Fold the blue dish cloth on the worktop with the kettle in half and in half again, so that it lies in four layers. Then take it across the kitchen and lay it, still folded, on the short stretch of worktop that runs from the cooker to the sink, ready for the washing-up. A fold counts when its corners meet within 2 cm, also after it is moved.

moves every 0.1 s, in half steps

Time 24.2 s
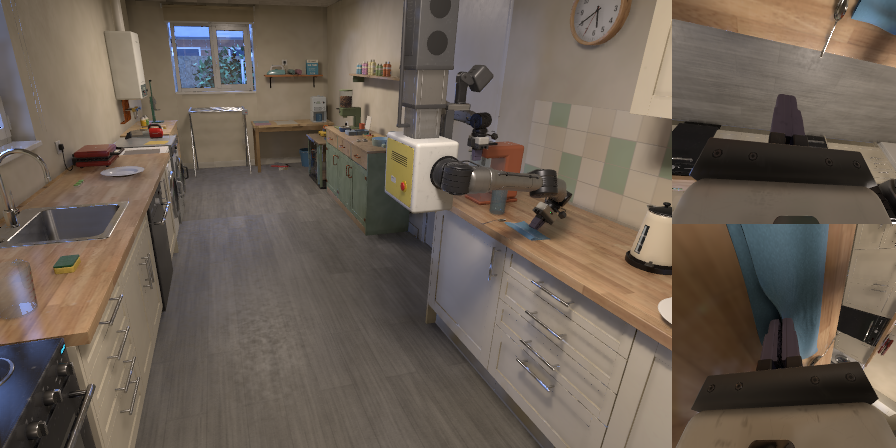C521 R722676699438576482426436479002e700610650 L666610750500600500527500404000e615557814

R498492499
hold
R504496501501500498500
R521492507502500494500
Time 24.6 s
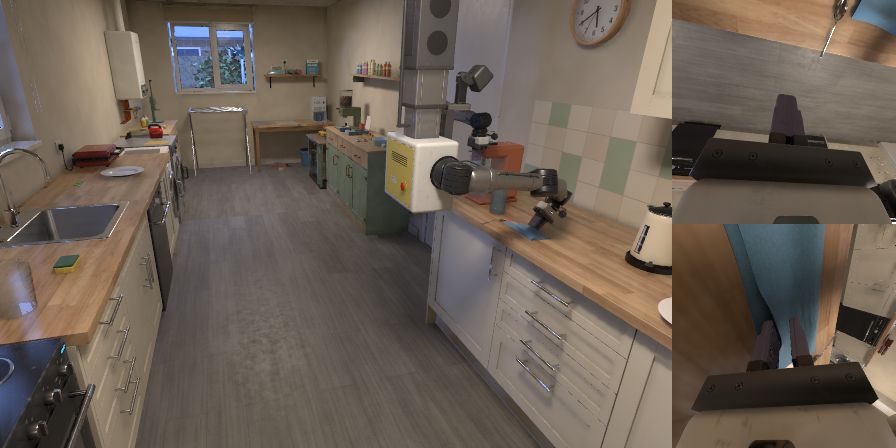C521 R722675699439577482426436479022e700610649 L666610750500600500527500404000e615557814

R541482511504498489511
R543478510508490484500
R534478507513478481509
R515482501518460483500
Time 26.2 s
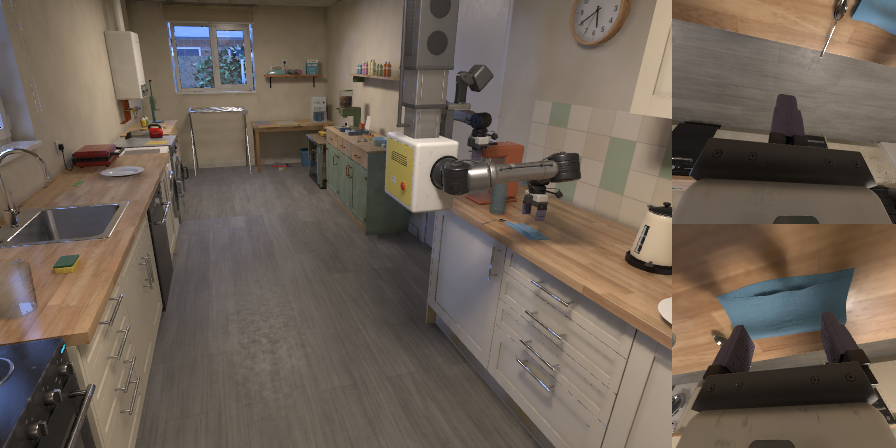C521 R719662698499600497521498402084e703589624 L666610750500600500527500404000e615557814

hold
R499500502502498501500
hold
hold
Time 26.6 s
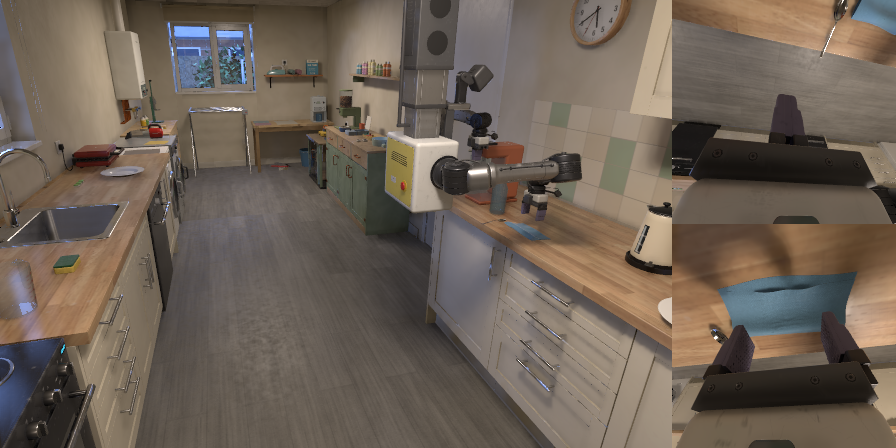C521 R718662698500600500527500404084e703589622 L666610750500600500527500404000e615556814

R486540498500510500500
R472576495500518500500e503530509
R472578495499514502500e503530511
R488550498500506500500e502526507
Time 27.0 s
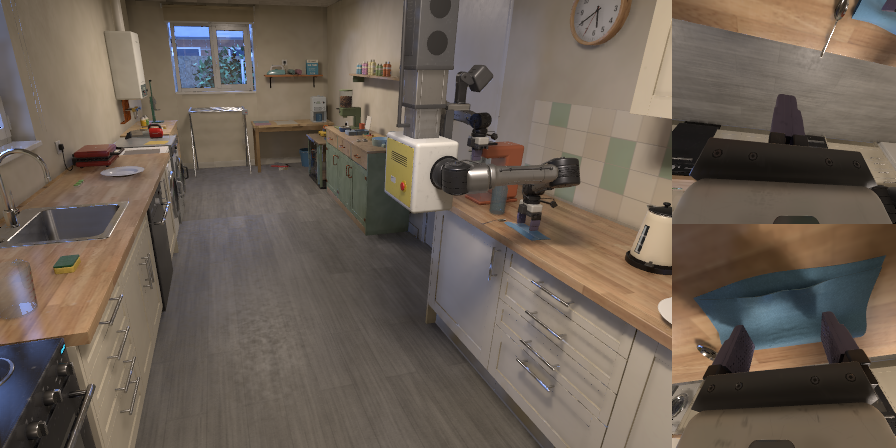C521 R714674697500600500519500402084e704593623 L665610750500600500527500404000e615557814

R498534499e502526507
R500532500e501518504
R499520502
R500508500
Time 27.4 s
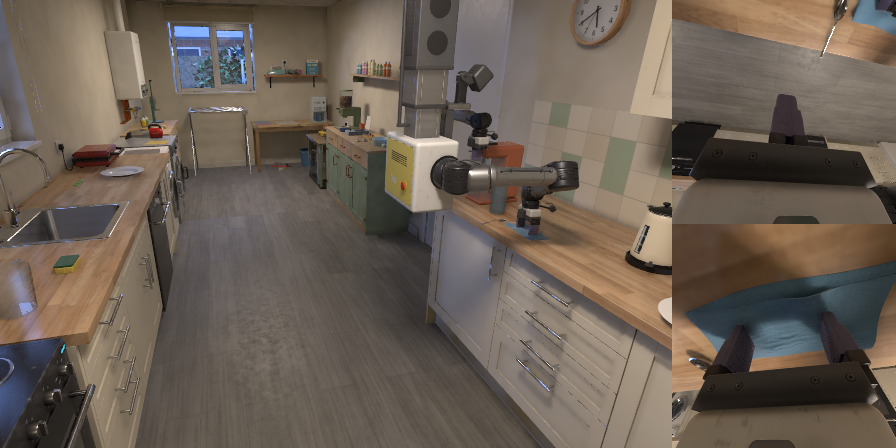C521 R714679697500600500519500402084e704596624 L666610750500600500527500404000e615556814

hold
hold
R494504498500526500500
R491504497500552500500
R489504494499564502500
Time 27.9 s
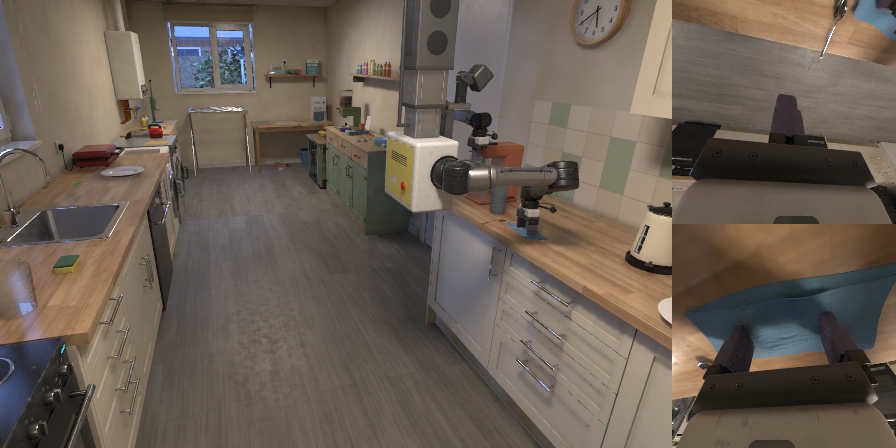C521 R714679697501600500502500400084e704596624 L666610750500600500527500404000e615556814

R487504494499566502500
R487506494500566500500
R487506494500566500500
R487504494499566502500e499494496
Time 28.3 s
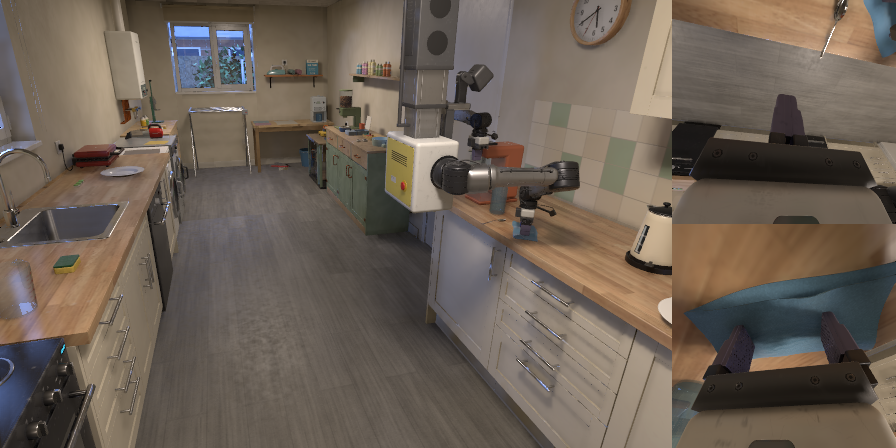C521 R712679696501600500458500409084e704596623 L666610750500600500527500404000e615556814

R487504496501568503500
R487504496500568500500
R487504494500566500500
R487504496500566500500
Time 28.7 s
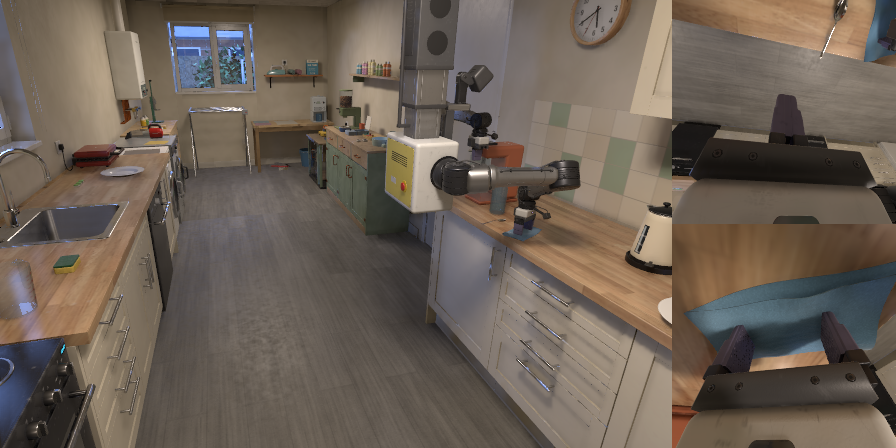C521 R709679695501600500421500438084e704596623 L666610750500600500527500404000e615557814

R485504495501564503500
R479504493502552501500
R470504490500536500500
R458504486500518500500
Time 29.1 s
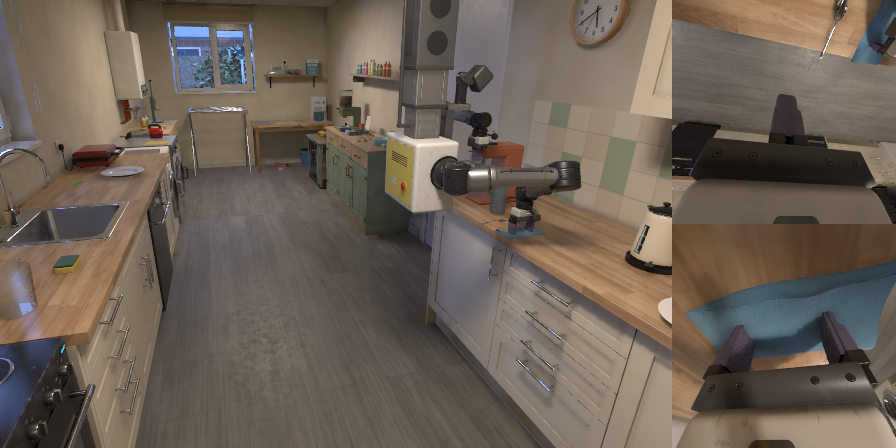C521 R706679694500600500405500470084e704596621 L666610750500600500527500404000e615557814

R456504488e499494496
R469504492
hold
R496504499
